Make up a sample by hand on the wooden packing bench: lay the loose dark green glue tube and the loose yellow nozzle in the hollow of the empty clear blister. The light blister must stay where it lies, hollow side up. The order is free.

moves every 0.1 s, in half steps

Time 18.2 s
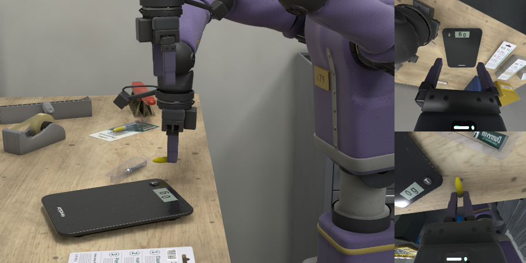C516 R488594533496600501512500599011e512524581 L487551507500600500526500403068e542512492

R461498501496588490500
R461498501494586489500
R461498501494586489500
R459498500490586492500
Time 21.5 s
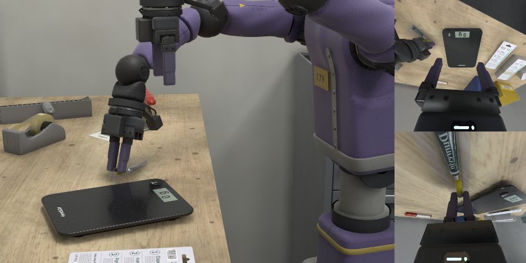C516 R463599532484592466590500457011e509534586 L487551507500600500526500403068e542512492

R507498503
hold
hold
hold
R503498503500500500513
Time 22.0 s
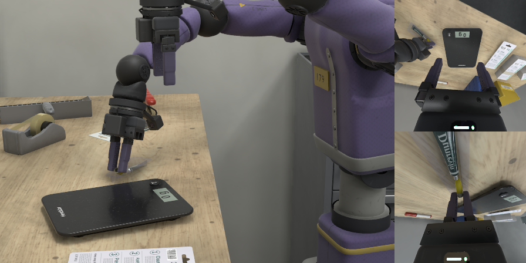C516 R463599533484593466590500457011e509533586 L487551507500600500526500403068e542512492

hold
hold
hold
hold
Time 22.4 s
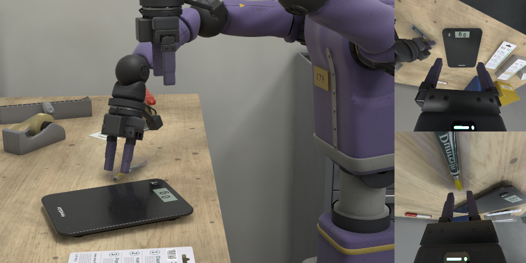C516 R463599533484593466590500457024e508534586 L487551507500600500526500403068e542512492

hold
R506488502
R507474503503500499500
R514454508510500496540
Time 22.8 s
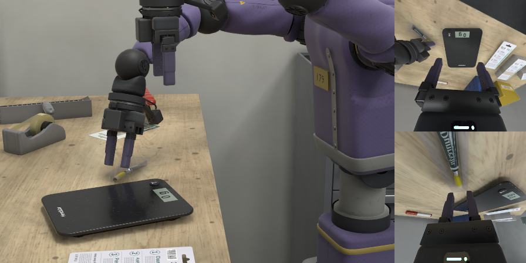C516 R463595533485593468590500457024e509532586 L487551507500600500526500403068e542512492

R520432515521500491540
R528424522530500486540
R537426526535500484538
R535440525533500483500
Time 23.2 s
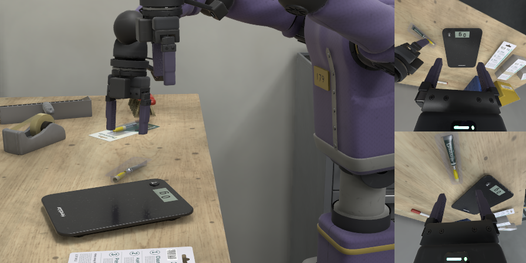C516 R469579537494599490590501457065e512523582 L487551507500600500526500403068e542512492

R528460520525500487500
R521480513516500492500
R511492509508500497500
R507498505
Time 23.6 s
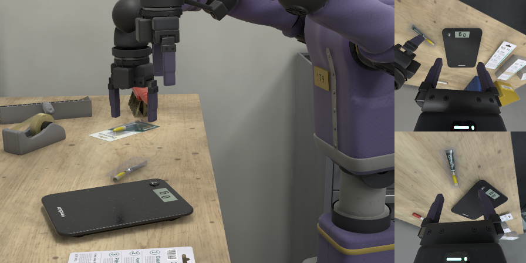C516 R471575539500600500590500457067e513522578 L487551507500600500526500403068e542512492

hold
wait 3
R506502507
hold
hold
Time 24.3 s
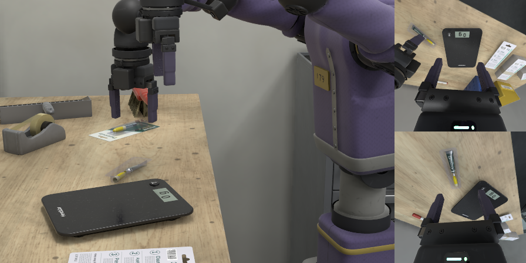C516 R472576539500600500590500457067e513522578 L487551507500600500526500403068e542512492

hold
hold
hold
hold
